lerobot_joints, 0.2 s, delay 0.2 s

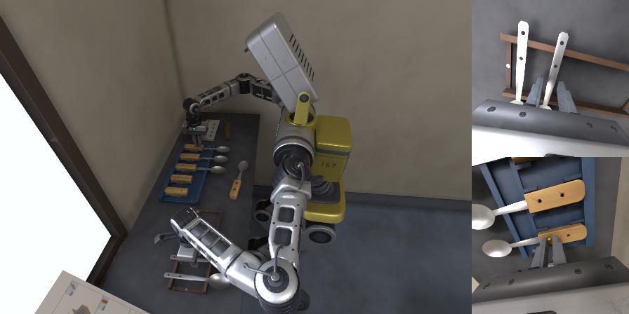R joints 89 32 -93 85 -91 86 -43, 501 -144 54, 0 0 -100, 99 12 0, 10. L joints 112 94 -121 123 -97 83 37, 306 395 33, 0 0 -100, 12 -99 0, 28. Torso joints 318. Base. Camera 68 722 792, 20 -72 -66, -97 -24 -3
{"right_j1.pos": 88.6, "right_j2.pos": 32.0, "right_j3.pos": -93.4, "right_j4.pos": 85.2, "right_j5.pos": -90.6, "right_j6.pos": 85.7, "right_j7.pos": -43.5, "right_grip.pos": 9, "left_j1.pos": 111.6, "left_j2.pos": 94.1, "left_j3.pos": -121.3, "left_j4.pos": 123.4, "left_j5.pos": -96.7, "left_j6.pos": 82.9, "left_j7.pos": 37.1, "left_grip.pos": 26, "t1.pos": 317.7, "forward.pos": 0.0, "left.pos": 0.0, "turn_left.pos": 0.0}

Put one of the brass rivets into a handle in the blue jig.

{"right_j1.pos": 88.7, "right_j2.pos": 31.7, "right_j3.pos": -93.6, "right_j4.pos": 85.2, "right_j5.pos": -90.9, "right_j6.pos": 85.9, "right_j7.pos": -43.2, "right_grip.pos": 27, "left_j1.pos": 111.6, "left_j2.pos": 94.1, "left_j3.pos": -121.3, "left_j4.pos": 123.4, "left_j5.pos": -96.7, "left_j6.pos": 82.9, "left_j7.pos": 37.1, "left_grip.pos": 0, "t1.pos": 317.7, "forward.pos": 0.1, "left.pos": 0.0, "turn_left.pos": 0.0}
